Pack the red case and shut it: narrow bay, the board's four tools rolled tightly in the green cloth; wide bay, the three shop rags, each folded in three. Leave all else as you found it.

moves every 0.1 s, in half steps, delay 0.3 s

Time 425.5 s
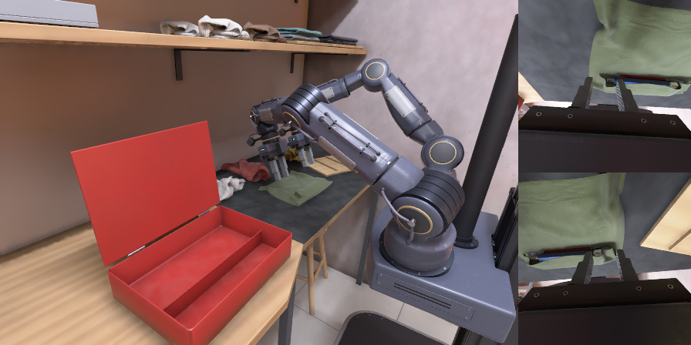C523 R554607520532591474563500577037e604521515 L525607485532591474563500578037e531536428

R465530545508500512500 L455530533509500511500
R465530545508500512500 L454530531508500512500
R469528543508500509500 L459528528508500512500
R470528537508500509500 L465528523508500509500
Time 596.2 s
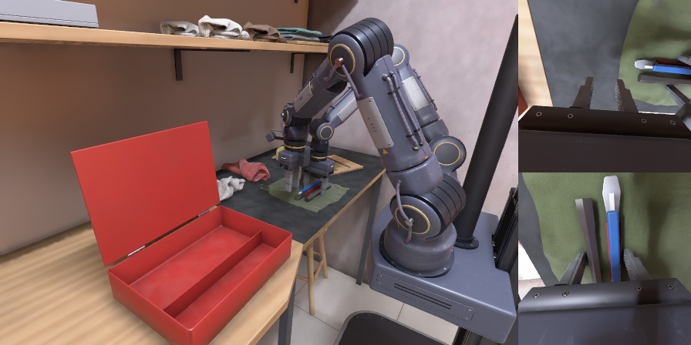C523 R556623491500600500424500565060e611510505 L531605459500600500563500577034e549504396

R502498499500500500497
R502498499
hold
R503500498500500500497
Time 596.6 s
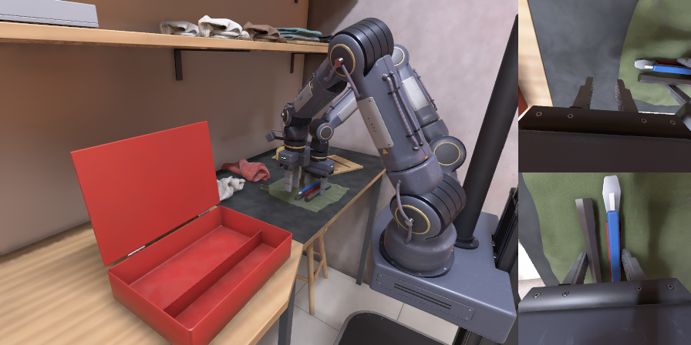C523 R556623491500600500424500565053e610510505 L531605459500600500563500577034e549504396

hold
hold
R502498499500500500497
hold
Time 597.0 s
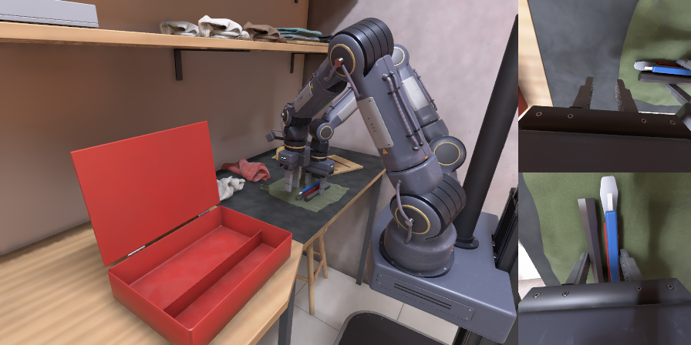C523 R556623490500600500424500565047e610510505 L531605459500600500563500577034e549504396

R502498499500500500497
hold
hold
hold
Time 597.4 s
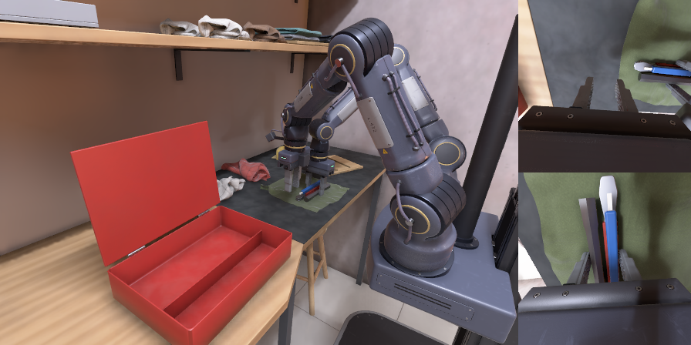C523 R556623490500600500424500565044e611510505 L531605459500600500563500577034e549504396

hold
hold
hold
hold
R502498499500500500509
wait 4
R502500499
R502492499
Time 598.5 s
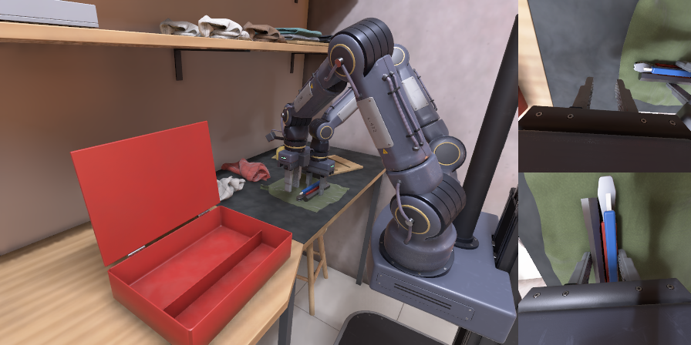C523 R556623490500600500424500565046e611510505 L531605459500600500563500577034e549504396

R502480499
R502470499
R502466499
R502468499501502502500
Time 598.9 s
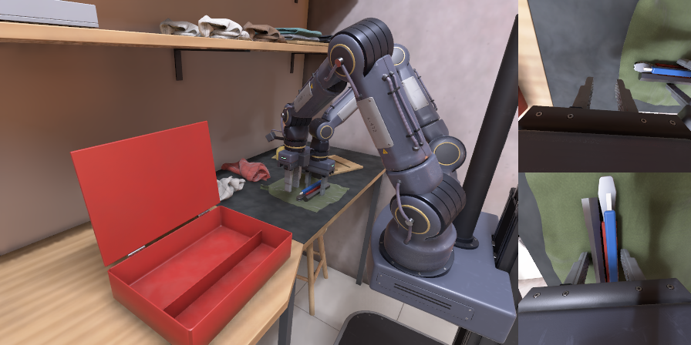C523 R556622490500600500424500565050e611510505 L531605459500600500563500577034e549504396

R506474501501506502500
R514482503502516503500 L504500499503500501500
R519492504503528505500 L507502500504500502500
R525498505504536507497 L513504498503500505500
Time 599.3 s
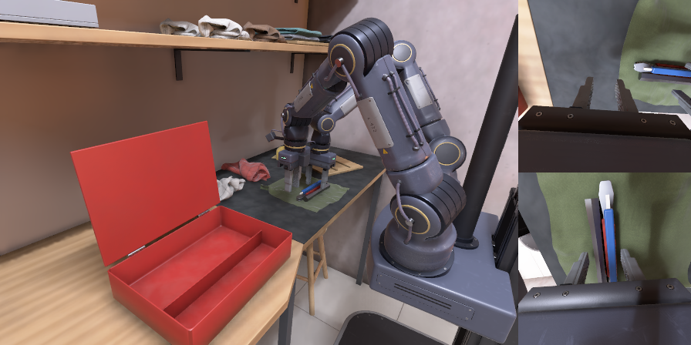C523 R556616490499600500425500566050e615507504 L531605459500600500563500577034e549504396

R526500507504538507500 L518506498504500507500
R526498507504538507500 L522508500507500507500
R526498507503538508500 L522508500507500507500
R525500505504536509496 L522508500504502507500
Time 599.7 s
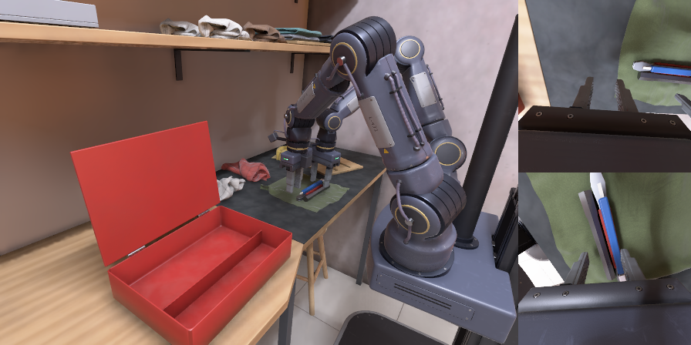C523 R559614491497600502437496578050e619504502 L532606459498600502563500577034e550503396

R524500508504538509500 L522508500504502507500
R526500507501538509500 L522508500507500507500
R526500507501538509500 L522508500507500507500
R526500507501536509497 L521508498507500507500
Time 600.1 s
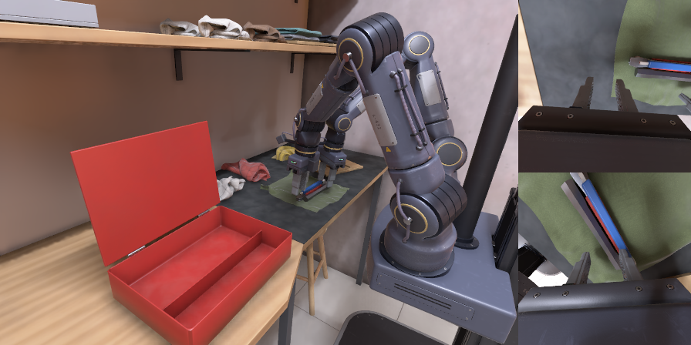C523 R564614493492599506461491592045e624501499 L536608459493600506564500577034e553502395

R526498507502536511500 L521510498506500508500
R525498505501536512500 L521508498506500508500
R526500507501538512500 L522508500506502508500
R524500508499536510500 L520508501506500506500
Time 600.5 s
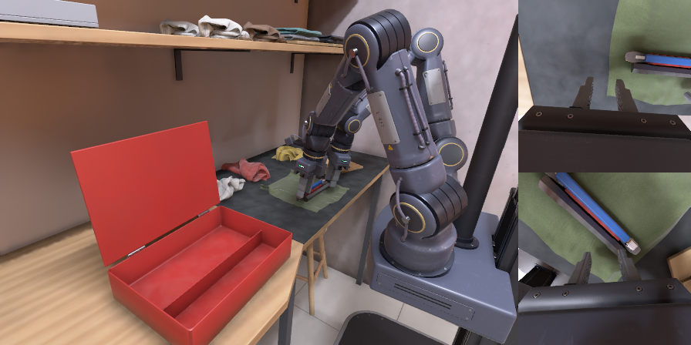C523 R570614495487599511491488599042e629499496 L541610459488599511564499577034e555500395

R523500506498536511500 L522508500506500506500
R525500505499536513497 L521508498506500508500
R528498505499536513500 L521508498506502508500
R526498507497536514500 L522508500506500508500
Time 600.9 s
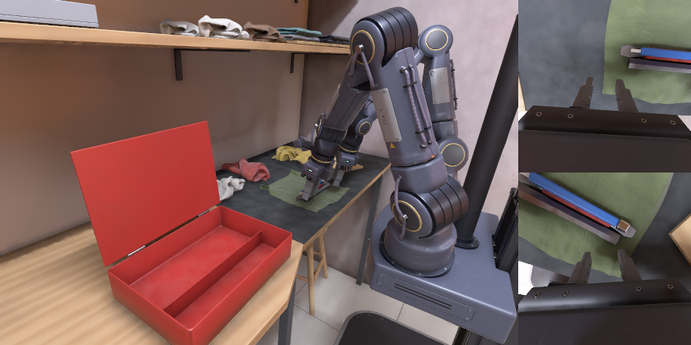C523 R575615496483597515519489598042e634497493 L545612460483597515564499577034e559499396

R524498508497536514500 L522510500506500506500
R523500506496534512500 L519510499506500506500
R524502503496534512500 L515512497504500507500
R519508504498526511500e506498498 L513514498
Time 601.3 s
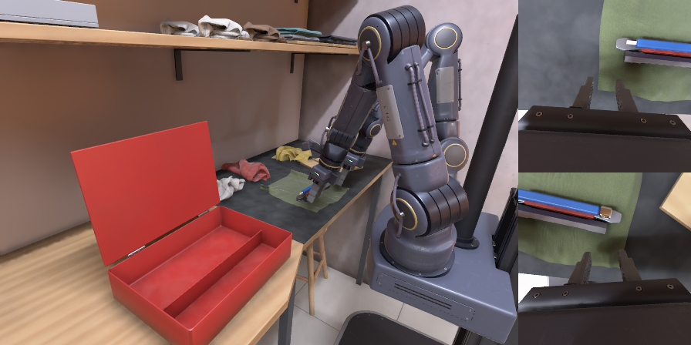C523 R580614497478596518542493591042e639495490 L548614460478596519564500576034e563498398

R512514504500518507500 L509516499
R507520503499510503500 L506518498503500501500
R503524498500504500497 L503520498
R502522496 L502518499
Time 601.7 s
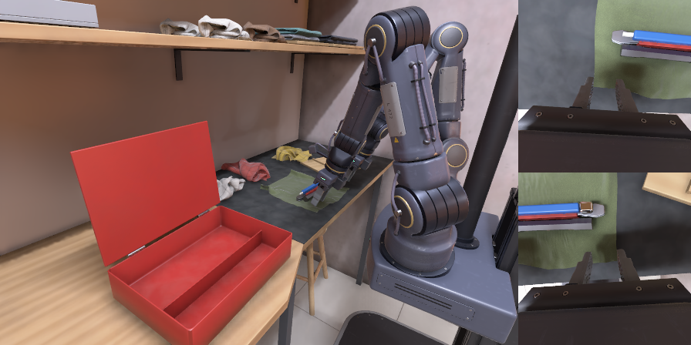C523 R585616499474594521562500578039e642495489 L552617460474594522564500577034e567497402

R502520499 L499516498
R502516499 L502512499
R502512499 L502510499
R502508499 L502506499
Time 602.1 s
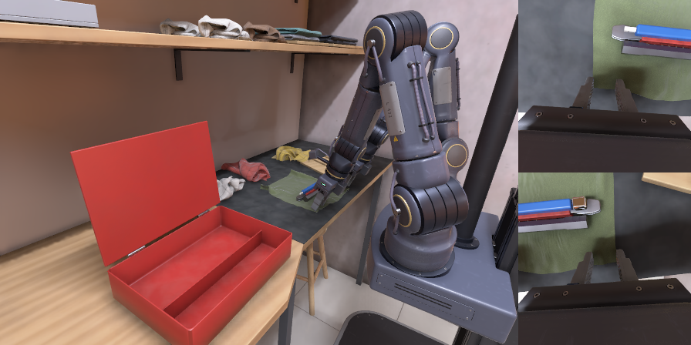C523 R585621499474594522565500576036e635495487 L552621460474594523564500576034e568498407

hold
hold
hold
R501504497500500500495 L500500500500500500497
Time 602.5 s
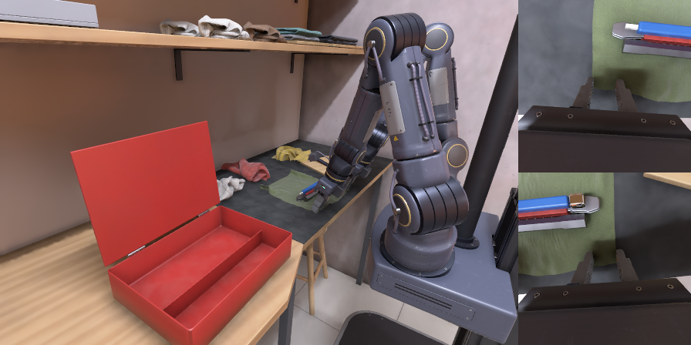C523 R585623499474594522565500576036e630495486 L552623460474594523564499576034e569498410

R499504496500500500490 L501502502500500500492
L504502502
R497504495499500498490 L504500502500500500490
R498504497499500498495 L504500502500500500496
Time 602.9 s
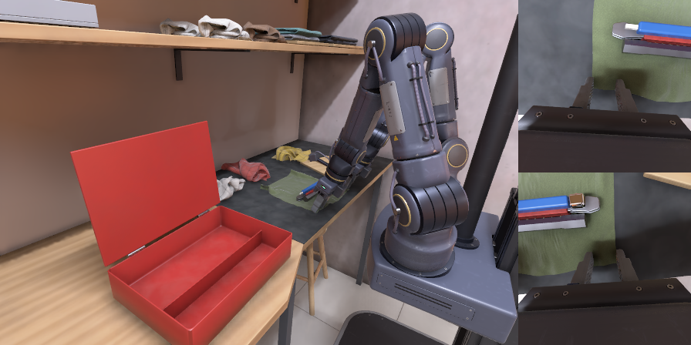C523 R585623499473594522565500576036e630495485 L552623460474594523565500576034e569498410

R498504497500500500491 L502502503500500500493
R498504497 L503502505
R498504497500500500496 L503500505500502500496
R497504495
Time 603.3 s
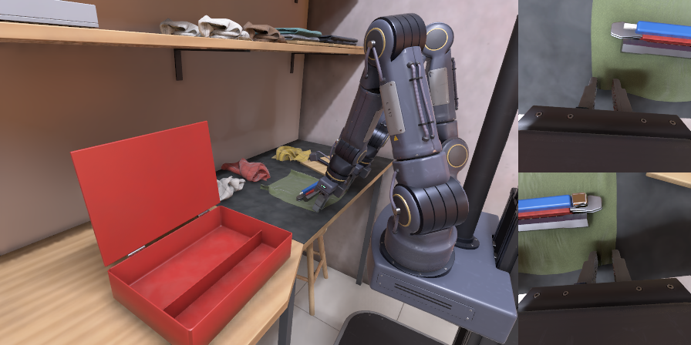C523 R584623498474594522565500576018e630495485 L553623460473594522564500576018e570499410

R498504497499500498493 L504502502500500500493
R496504493499500498493 L505502504502500499493
R497504495 L505502504
R497504495
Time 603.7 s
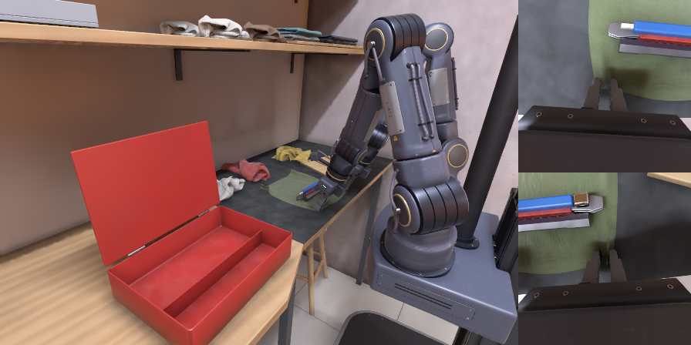C523 R584623498473594523565500576009e629495485 L553623461474594523565500576008e570499410

R497504495498498501500
hold
hold
hold
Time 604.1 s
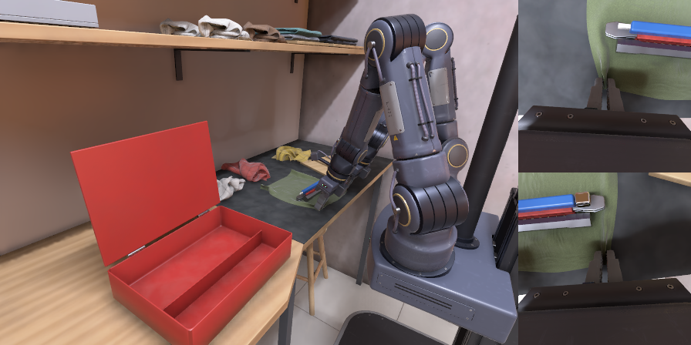C523 R584623497474594523565499576007e629495485 L554623462474594523565500576007e570499411

R495496503496500493500 L498494501494500494500
R495488503489500488500e522504533 L497486502489500488500
R494482506482500481500e529508550 L492480503484498480500
R495480503476500475500 L493478504478500474500
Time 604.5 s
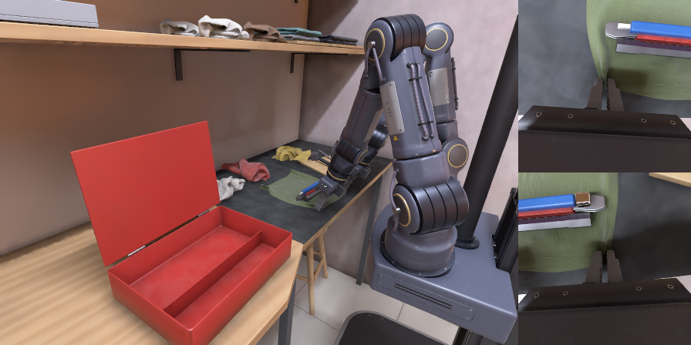C523 R584622497474594523565499576007e629495484 L554623462474594522565500576007e570499411

R492478506473500470500 L493478507474500469500
R490478507473498470500 L491480508474500469500
R487480509473498470500 L488480511474500469500
R485482510475500471500 L486482512475500471500
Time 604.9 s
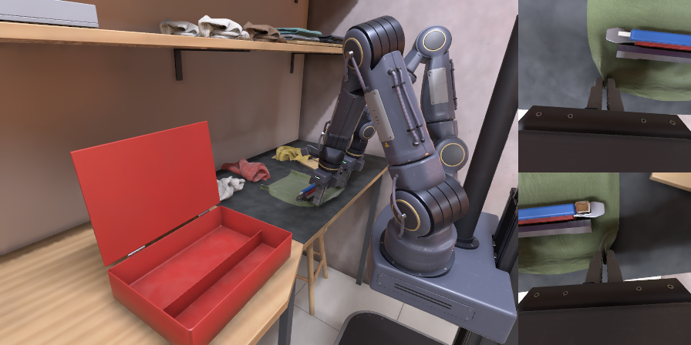C523 R582619499489599510565500576007e634497493 L552619463488599509565500576007e558501406

R485486510475500471500 L485486513475500471500
R486488512475500471500 L485490513475500471500
R485492513474500472500 L485492513475500471500
R485496513475500471500 L486494512477500472500
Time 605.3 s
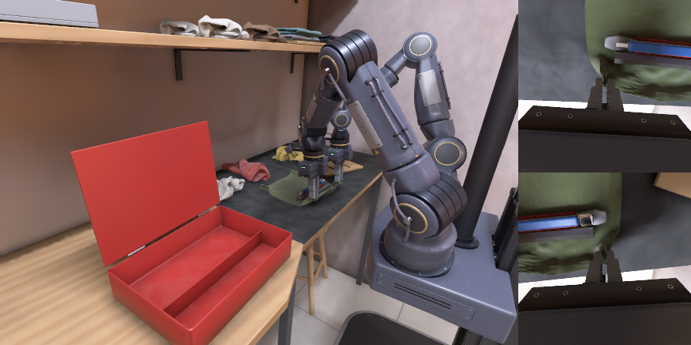C523 R579615501511599491565500576007e629501501 L549615465511599491564500576007e547508408

R486498512475500471500 L486498512475500471500
R488498511475500471500 L487500509475500471500
R489500509477500472500 L488500508477500472500
R490502507478500474500 L491500508478500474500
